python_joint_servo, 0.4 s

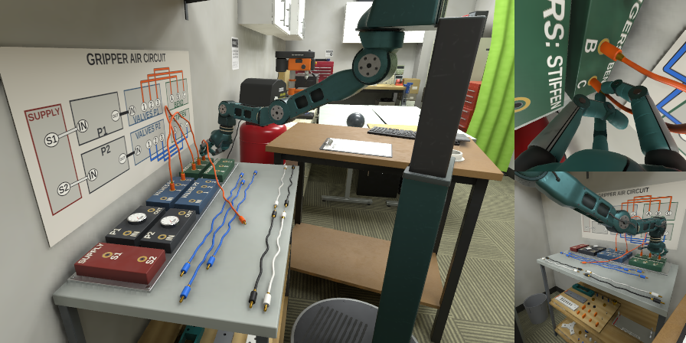R joints 2 55 38 5 -88 -12, 754 17 929, 71 17 -69, 68 7 73, 18, tips 0 30 105, 9 5 150, -10 6 150. Torso joints 685. Base. Camera -162 966 1350, 52 -78 -36, -83 -56 0
arm.servo_j([0.030, 0.965, 0.668, 0.086, -1.537, -0.201])
arm.gripper.move(0.018)
arm.move_thumb(0.000, 0.030, 0.105)
arm.move_index(0.009, 0.005, 0.150)
arm.move_middle(-0.010, 0.006, 0.150)
torso.move(0.685)
base.move(0.000, 0.000, 0.000)

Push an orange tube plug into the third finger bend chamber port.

arm.servo_j([0.030, 0.957, 0.727, 0.085, -1.612, -0.194])
arm.gripper.move(0.003)
arm.move_thumb(0.000, 0.030, 0.107)
arm.move_index(-0.002, 0.000, 0.144)
arm.move_middle(0.001, 0.000, 0.144)
torso.move(0.684)
